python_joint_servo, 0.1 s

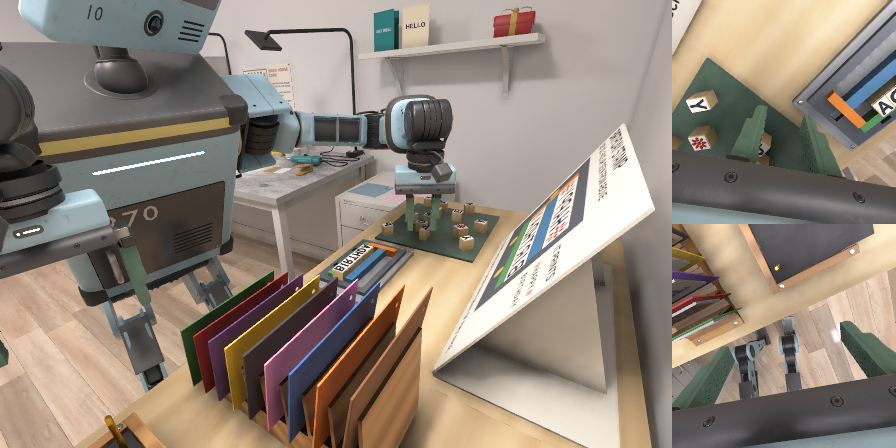R joints 134 43 -85 123 105 -96 82, 406 -158 161, -1 0 -100, 0 -100 0, 110. L joints 86 74 -46 116 86 -102 -11, 434 403 77, -1 0 -100, -76 -65 1, 35. Torso joints 340. Base. Camera 785 -124 366, -70 59 -41, 67 74 -7
right.servo_j([2.339, 0.744, -1.490, 2.149, 1.834, -1.674, 1.424])
right.gripper.move(0.110)
left.servo_j([1.497, 1.288, -0.804, 2.025, 1.496, -1.789, -0.197])
left.gripper.move(0.035)
torso.move(0.340)
base.move(0.000, 0.000, 0.000)

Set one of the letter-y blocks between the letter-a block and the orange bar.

left.servo_j([1.514, 1.246, -0.798, 1.795, 1.436, -1.796, -0.130])
